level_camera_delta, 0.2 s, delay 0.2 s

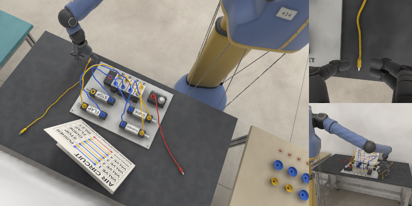R -302 1211 689, 0 100 1, -94 0 35, 47, tips 0 -36 160, 15 33 160, -15 33 160. Base. Camera 1251, 10 94 32, 99 -10 0

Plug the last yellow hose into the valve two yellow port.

R501501499500500500493t500504499i500497500m500497500 B500500500
